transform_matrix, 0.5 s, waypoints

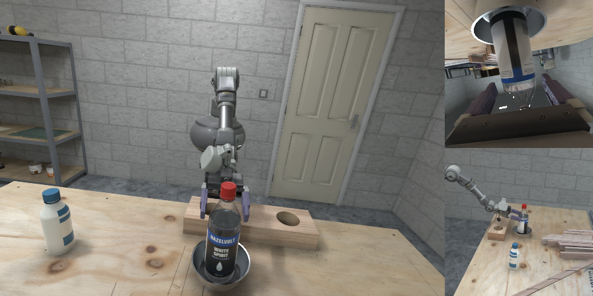R 668 -530 156, 74 -62 -28, 64 77 0, 94. Camera 986 -848 484, -70 63 -34, 64 76 9
matrix: -0.213 0.641 0.737 0.668 0.177 0.767 -0.616 -0.530 -0.961 -0.001 -0.277 0.156; gripper: 0.094

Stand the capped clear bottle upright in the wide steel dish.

matrix: -0.427 0.642 0.637 0.604 0.359 0.767 -0.532 -0.475 -0.830 0.002 -0.558 0.217
